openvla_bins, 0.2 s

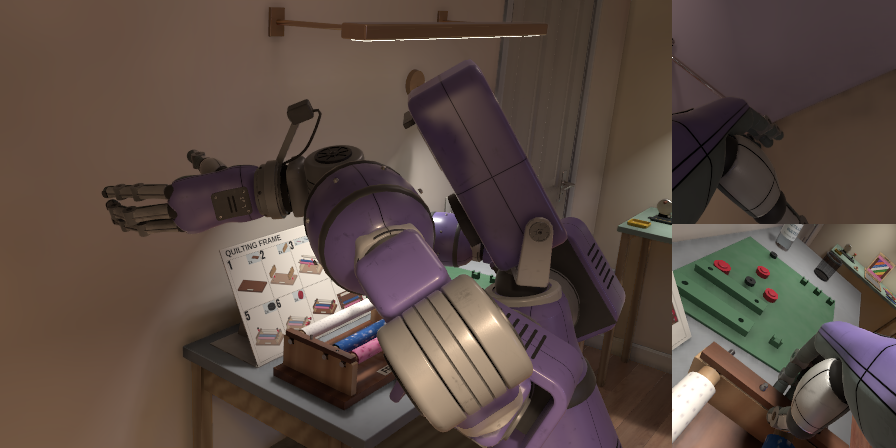R 171 178 1758, -5 96 29, 56 -21 80, 12, tips 15 32 124, 21 60 125, 4 59 125, -12 58 122. L -212 -56 856, -73 -23 64, 67 -45 59, 96, tips 15 12 123, 21 -106 124, 4 -106 125, -13 -107 122. Base. Camera 805, 4 -95 -30

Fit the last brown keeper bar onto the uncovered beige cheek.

128 129 128 128 128 128 1 127 124 130 129 129 129 128 130 129 128 128 128 128 128 128 128 128 128 255 128 128 128 128 128 128 128 128 128 128 128 128 128 128 128
